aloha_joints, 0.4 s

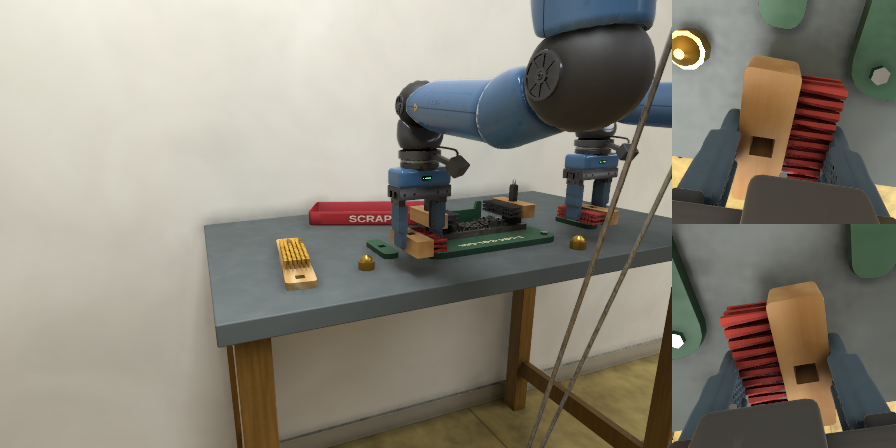R joints 1 -8 103 0 -95 -1, 382 -220 876, -1 0 -100, 0 -100 0, 58. L joints -4 -13 107 0 -94 3, 354 198 878, 0 0 -100, -1 -100 0, 58. Torso joints 812. Base. Camera -257 553 1083, 92 -31 -25, -33 -94 -3
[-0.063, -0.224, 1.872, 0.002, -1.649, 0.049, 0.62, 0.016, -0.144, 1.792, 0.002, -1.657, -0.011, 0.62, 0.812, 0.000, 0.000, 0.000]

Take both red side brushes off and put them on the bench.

[-0.057, -0.226, 1.752, 0.000, -1.519, 0.043, 0.79, 0.024, -0.145, 1.677, 0.001, -1.531, -0.019, 0.79, 0.812, 0.000, 0.000, 0.000]
